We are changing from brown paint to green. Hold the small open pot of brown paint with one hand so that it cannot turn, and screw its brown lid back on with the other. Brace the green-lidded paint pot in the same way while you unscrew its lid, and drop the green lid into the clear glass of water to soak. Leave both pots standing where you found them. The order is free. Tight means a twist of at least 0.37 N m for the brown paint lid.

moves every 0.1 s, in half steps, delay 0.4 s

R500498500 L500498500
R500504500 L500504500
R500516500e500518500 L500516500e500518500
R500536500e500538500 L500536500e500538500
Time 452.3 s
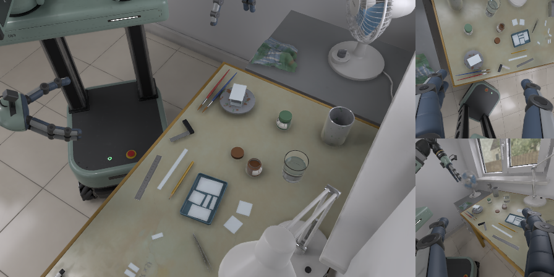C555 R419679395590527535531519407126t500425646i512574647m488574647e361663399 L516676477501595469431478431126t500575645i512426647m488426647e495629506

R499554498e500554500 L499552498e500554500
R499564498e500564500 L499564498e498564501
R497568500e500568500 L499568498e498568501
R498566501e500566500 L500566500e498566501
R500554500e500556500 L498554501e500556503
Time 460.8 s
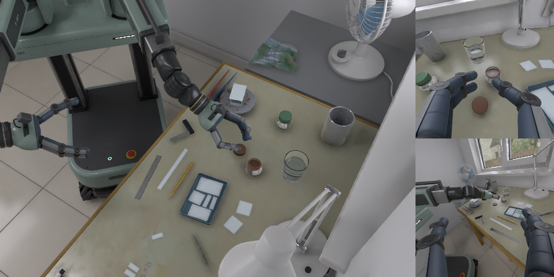C555 R419698395590527535530519407126t500425646i512574647m488574647e361681399 L522740413574552457441517421026t500522646i512479647m488479647e467702462

R511504507500504500500t500502500i500498500m500498500 L501498502501498504500t500502500i500498500m500498500
R526512512498510501500t500512500i500488500m500488500 L500500503502496512500t500513500i500487500m500487500
R546520524496518501500 L501500504502494522500
R565528532494526502500t500510499i500489499m500489499 L499502506503492529500
R584538542493532501500t500507499i500490499m500490499 L501502507504490536500
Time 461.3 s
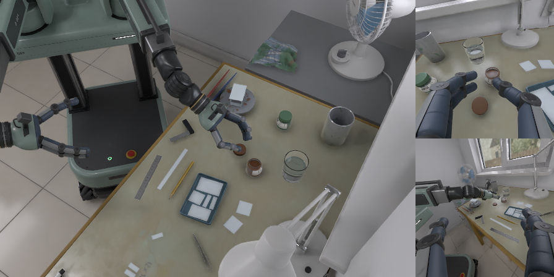C555 R419698395590527535531519407126t500425646i512574647m488574647e361681399 L523739413573552456441517421026t500522646i512479647m488479647e467702462

R596546548493538501500t500506500i500489500m500489500 L501502507506486542500
R604550554493542501500t500506500i500488500m500488500 L501504507508484545500
R608552556491544502500t500506500i500488500m500488500 L499504506510484546500
R611552556491546502500t500507500i500490500m500490500 L498504507510484546500
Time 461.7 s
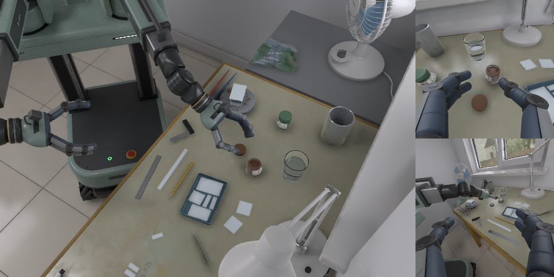C555 R425701398592528527523518404107t500437646i512561647m488561647e365683406 L523740414569560459442512420049t500534646i512467647m488468647e469699461

R612554558490546500500t500508500i500495500m500495500 L501504507510482546500
R614554556490546500500t500509500i500497500m500497500 L501504507511480545500
R614554556492546499500t500509500i500498500m500498500 L502504509514478545500
R614554556492544499500t500505500i500492500m500492500 L502504509516478544500
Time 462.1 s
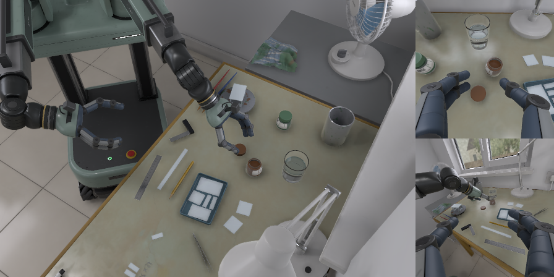C555 R442709405595529505501514401086t500445646i512548647m488548647e376689426 L522741415556576467447502415052t500535646i512466647m488466647e476692457

R614554556492544499500t500501500i500499500m500499500 L502504509517478543500
R614554556492546499500t500506500i500496500m500496500 L501504507517478543500
R615552558492546499500t500502500i500503500m500503500 L501506507517478540500
R612554558492544499500t500501500i500502500m500502500 L502506506516480536500
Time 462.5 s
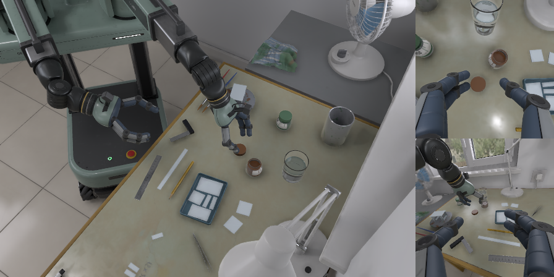C555 R461718414593529480476509403071t500454646i512542647m488542647e391696447 L522743417538590477457495410052t500535646i512466647m488466647e486687452

R608552556490542498500 L502504506515482531500
R598546549490538498500 L501502504513486525500
R584540542492534499500 L501502504510488518500
R565532532494528499500 L498500501506494511500
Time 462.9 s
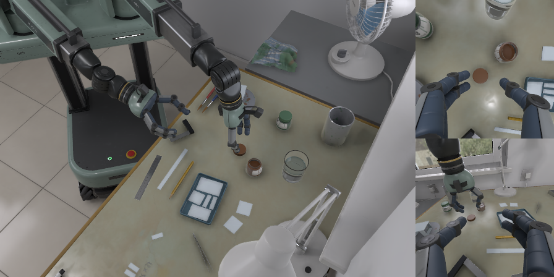C555 R479726422585527456453505412062t500459646i512539647m488539647e409704465 L522744418517598490470496405052t500535646i512466647m488466647e497684445

R549524525496520498500
R528512516497512500500
hold
hold
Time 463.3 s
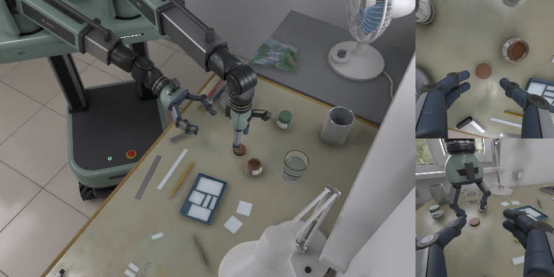C555 R496734430574524437435501424065t500458646i512540647m488540647e429712479 L522745420502600498479499402052t500535646i512466647m488466647e505683440

hold
R499498498 L500498500
hold
hold
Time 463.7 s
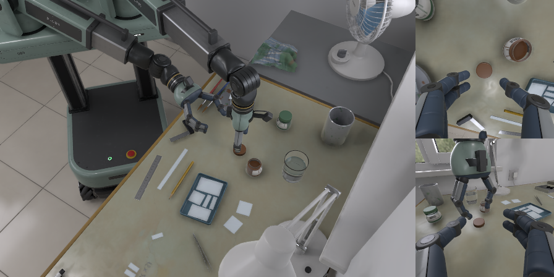C555 R502738433568523430428500430065t500458646i512540647m488540647e439716484 L522745420500600500480500402052t500535646i512466647m488466647e506684440

hold
R497496497
hold
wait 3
L499510498
